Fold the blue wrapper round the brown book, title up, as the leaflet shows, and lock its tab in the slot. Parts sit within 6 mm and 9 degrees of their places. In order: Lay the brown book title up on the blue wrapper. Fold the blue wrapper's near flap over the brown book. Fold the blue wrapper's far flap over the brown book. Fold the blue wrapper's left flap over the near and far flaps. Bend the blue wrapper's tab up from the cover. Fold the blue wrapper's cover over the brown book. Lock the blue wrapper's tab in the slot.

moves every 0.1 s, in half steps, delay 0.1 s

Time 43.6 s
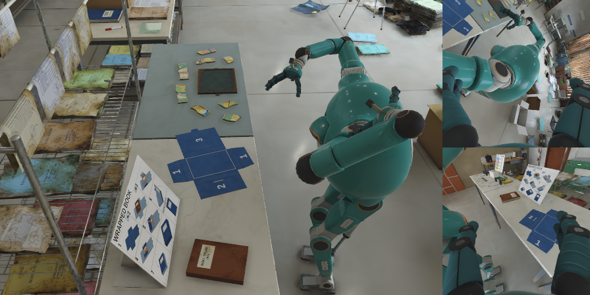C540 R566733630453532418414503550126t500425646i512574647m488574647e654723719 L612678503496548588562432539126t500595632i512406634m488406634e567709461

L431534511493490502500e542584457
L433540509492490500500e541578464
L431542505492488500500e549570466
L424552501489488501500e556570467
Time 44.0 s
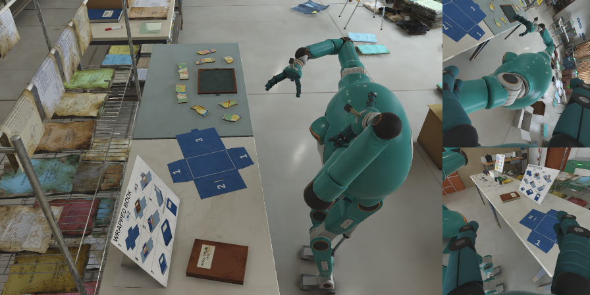C540 R566733629453532418414503550126t500425646i512574647m488574647e654724719 L597686505490553584560435547126t500595632i512406634m488406634e576726453

L419560497487486502500e558566471
L415566493486486501500e557558476
L414568487485486502500e558550480
L418570480483486501500e552542485
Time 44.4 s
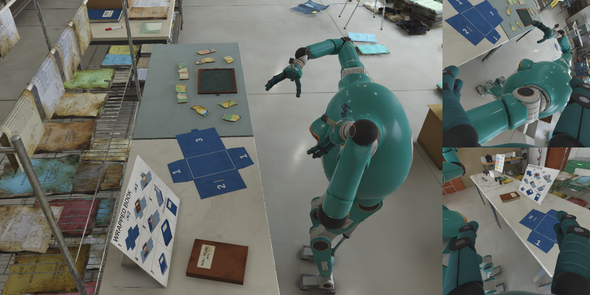C540 R566733629453532418414503550126t500425646i512574647m488574647e654724719 L579699504483560578555441559126t500595632i512406634m488406634e588739448

L419572476483484501500e548536489
L422574473483484501500e549530488
L423574469482486502500e560516484
L426574466482486502500e564504482
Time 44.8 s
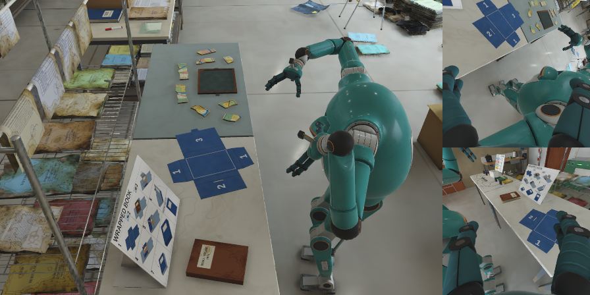C540 R566733629453532418414503550126t500425646i512574647m488574647e654724719 L562715498475570567549449571126t500595632i512406634m488406634e599745445

L429572463482484502500e568490481
L429578463480484501500e561480483
L429578460480486501500e550476486
L431576460482486502500e528486493
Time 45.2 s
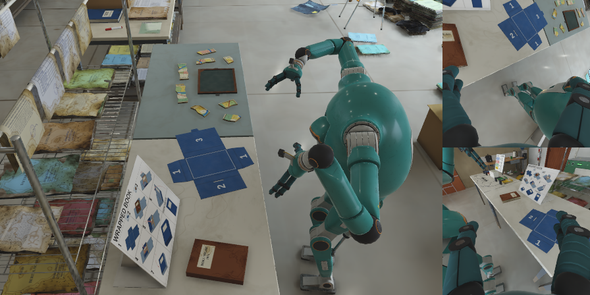C540 R566733629453532418414503550126t500425646i512574647m488574647e654724719 L547732490469578554542460582126t500595632i512406634m488406634e612741441

L433576458482484502500
L433578458482484502500
L434576457480486504500
L435578455480486504500
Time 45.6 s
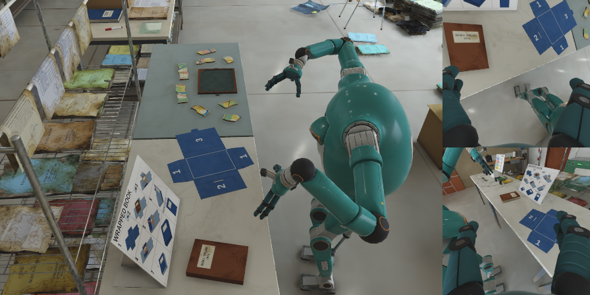C540 R566733629453532418414503550126t500425646i512574647m488574647e654724719 L532749480464584539533472590126t500595632i512406634m488406634e613741441

L437578454480486504500
L437580454480486504500
L437580454480486504500
L438580455480486504500
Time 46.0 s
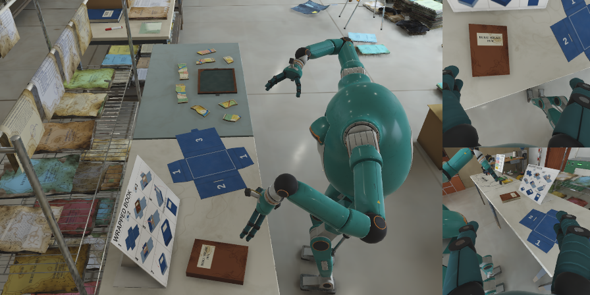C540 R566733629453532418414503550126t500425646i512574647m488574647e654724719 L519766470459588523525487596126t500595632i512406634m488406634e611741441

L438582458482486505500
L442588466485488505500
L446592479490492505500e465530515
L449596494e463546520
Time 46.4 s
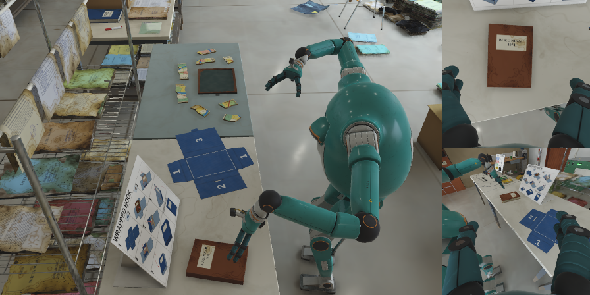C540 R566733629453532418414503550126t500425646i512574647m488574647e654724719 L507785461456590509518499598126t500595632i512406634m488406634e604744443

L455588505499498501500e463548523
L466568507
L476542505
L489520503
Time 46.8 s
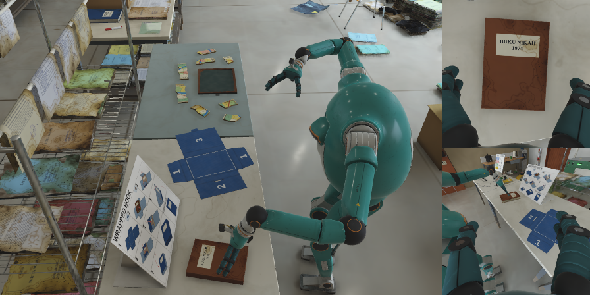C540 R566733629453532418414503550126t500425646i512574647m488574647e654724719 L499801462456590507517500599126t500595632i512406634m488406634e598752447

hold
hold
hold
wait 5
L493512499
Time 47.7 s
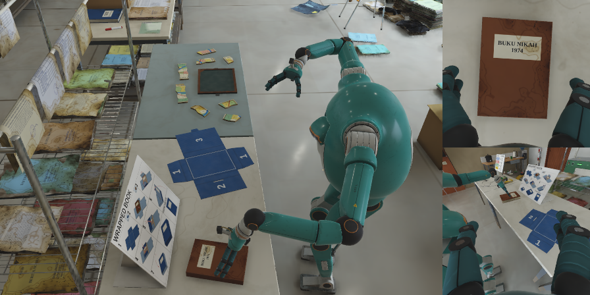C540 R566733629453532418414503550126t500425646i512574647m488574647e654724719 L498803462456589507516500599126t500595632i512406634m488406634e598752447

L484524499
L479536503501502501500
L476542503t500495504i500504503m500504503
L479540503t500494504i500505503m500505503
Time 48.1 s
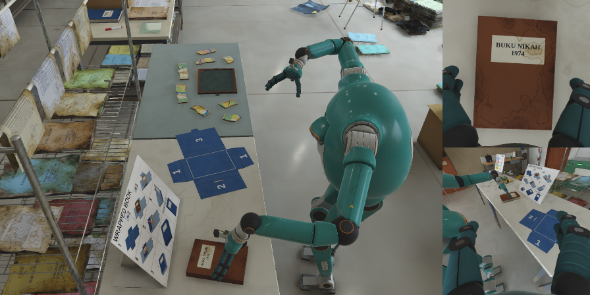C540 R566733629453532418414503550126t500425646i512574647m488574647e654724719 L494810462455589508517500598126t500594633i512407634m488407634e595756450

L485530502t500494505
L492516500t500495504i500505504m500506504
Lt500495503i500505503
L500500500t500493504i500505503m500504503
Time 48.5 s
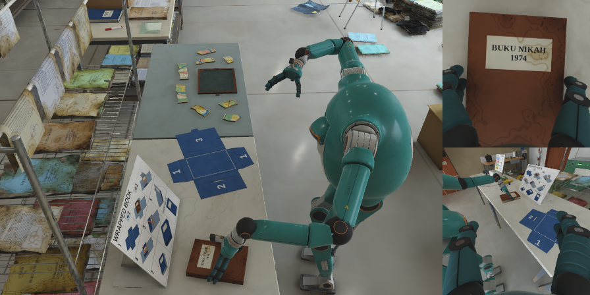C540 R566733629453532418414503550126t500425646i512574647m488574647e654724719 L492814462455589508517500598126t500587639i512413638m488413638e592758452

Li500505503m500504503
Lt500502499m500499500
Li500503503
Li500500501
Lt500489505i500507503m500511505
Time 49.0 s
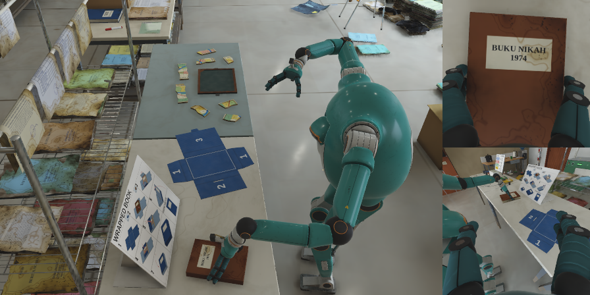C540 R566733629453532418414503550126t500425646i512574647m488574647e654724719 L492814462455589508517500598126t500586639i512416641m488413639e593758452

Lt500476510i500517506m500520509
Lt500466511i500525508m500528510
Rt500504500i500496500m500496500 L500498503m500525509
R498504509500502497500t500512500i500488500m500488500 L500482506i500525508m500526509
R497510519501504496500 L499460513t500468509
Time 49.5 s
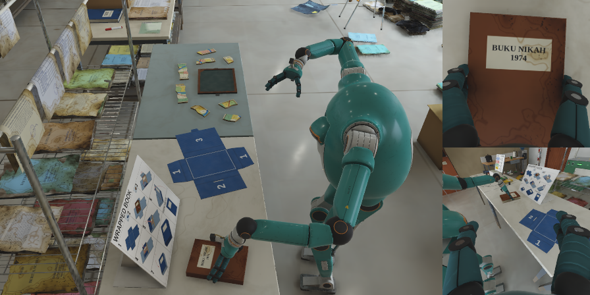C540 R566733630453532418414503550126t500428646i512571647m488571647e655724719 L492814463455589508517499598126t500582641i512419642m488417641e593758452

R495518533503508497500t500510499i500490499m500490499 L495432536499498501500
R494526546504512496500t500507499i500490499m500490499 L495422560500496500500e483480501
R490532556504514493500t500506500i500489500m500489500 L494444584500492500500
R487536559504516493500t500506500i500488500m500488500 L493472601500490500500
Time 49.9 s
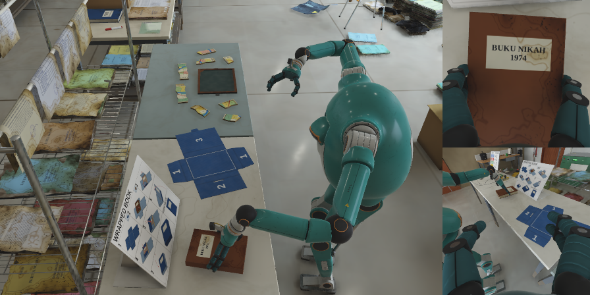C540 R564738637449536422418505556098t500441645i512556646m488556646e660727719 L491801472455589507515500599126t500582641i512419642m488417641e590754452

R486536560504516493500t500506500i500487497m500487497 L494496608501488499500
R489534560504516493500t500508500i500488493m500488493 L491494608500488500500
R489534560504516493500t500508500i500487486m500487486 L494496608500488500500e450534547
R489536560505516491500t500509499i500489487m500489487 L493496609500490500500
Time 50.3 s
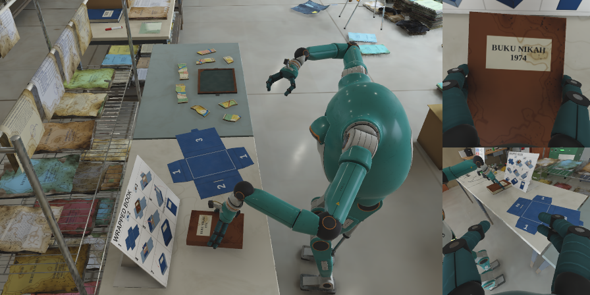C540 R561745651442540429425508566074t500449645i512540642m488540642e665731717 L489799495455589502506500600126t500582641i512419642m488417641e580760460

R489536560505516491500t500509494i500496493m500496493e517494496 L494498608501490499500
R487532559504516493500t500509491i500498497m500498497 L491494608500488500500t500469509i500526508m500525509
R487534559504516493500t500510488 L493498609500488500500
R489536560504516493500t500510493i500498499m500498499 L494500608501488499500e448526579
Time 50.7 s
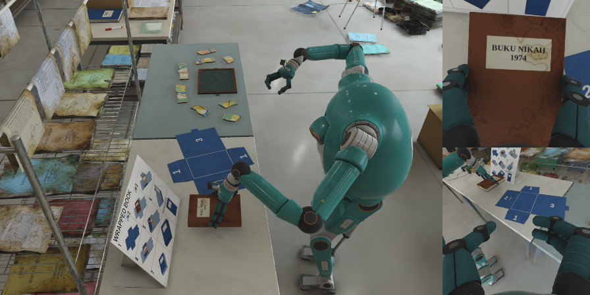C540 R559753663437546437434510574054t500461639i512532632m488532632e668731717 L488799518454589498497500600126t500582641i512419642m488417641e568765473

R489536560504516493500t500511499i500493497m500493497 L494498608501488499500e449520581
R489536560505518491500t500499501i500500499m500500499 L494498608500490500500e446498575
R489534560505518491500t500500496i500501500m500501500 L493496609500490500500e444478571
R487532559504516493500t500502497i500498500m500498500 L493494607500488500500e444462571
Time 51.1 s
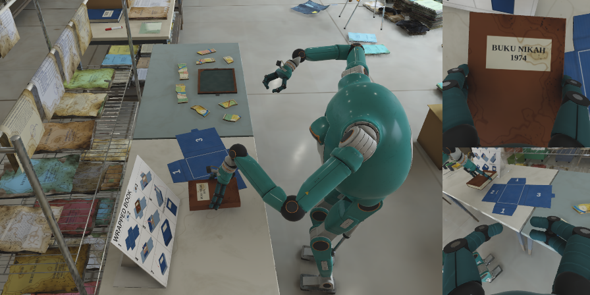C540 R556761677433552447444512582043t500469635i512529630m488529630e669730716 L486799541455589495488500599126t500582641i512419642m488417641e557766490

R487536559504516493500t500500496i500502501m500502501 L494498608500488500500e447462576
R489536560505516494500 L493496607500488500500i500527508e452464583
R489536560505516491500 L494498608501488499500e458464591
R488532562505516491500i500501500m500501500 L494494608501488501500e467464597
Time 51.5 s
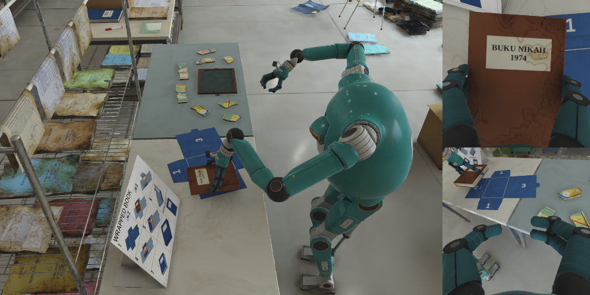C540 R553769690430557457455512588045t500469630i512531631m488531631e668728717 L484800564456589490479500598126t500582641i512419642m488417641e546758508

R486532560504516493500 L494496608501490501500e474462603
R489536557504516493500 L494500605501490499500e483464609
R490532556505516494500 L494510602500490500500e496476612
R491526549505514494500 L496526594500492500500
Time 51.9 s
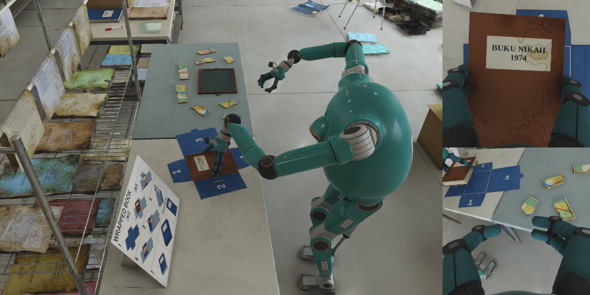C540 R550776703429562466466512593046t500468630i512531631m488531631e665726718 L483800587457589487470500595126t500582641i512419642m488417641e543751532

R493518534504510496500 L498534568
R496512523501506499500 L498526541
L499516516t500470509i500528508
hold
